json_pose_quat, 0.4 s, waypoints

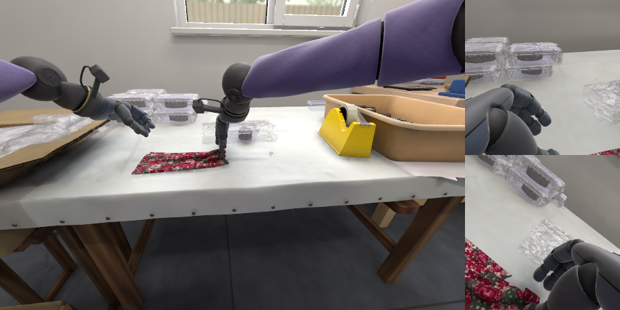R 708 -21 791, 5 10 -99, 100 1 5, 29, tips 17 18 106, 26 63 107, 7 63 107. L 724 181 837, 5 -62 -78, -99 -11 3, 30, tips 16 -18 105, 26 -63 106, 7 -63 106. Head -6 27. Camera 263 -8 989, 88 -9 -47, -10 -100 0
{"right": {"position": [0.708, -0.021, 0.791], "rotation": [0.020, -0.700, -0.712, -0.054], "gripper": 0.029, "thumb": [0.017, 0.018, 0.106], "index": [0.026, 0.063, 0.107], "middle": [0.007, 0.063, 0.107]}, "left": {"position": [0.724, 0.181, 0.837], "rotation": [0.232, 0.707, -0.625, 0.236], "gripper": 0.030, "thumb": [0.016, -0.018, 0.105], "index": [0.026, -0.063, 0.106], "middle": [0.007, -0.063, 0.106]}, "head": [-0.098, 0.480]}

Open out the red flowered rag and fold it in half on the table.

{"right": {"position": [0.708, -0.022, 0.776], "rotation": [0.018, -0.701, -0.712, -0.028], "gripper": 0.028, "thumb": [0.017, 0.019, 0.106], "index": [0.026, 0.062, 0.107], "middle": [0.007, 0.062, 0.107]}, "left": {"rotation": [0.230, 0.707, -0.625, 0.237], "thumb": [0.016, -0.018, 0.106]}}
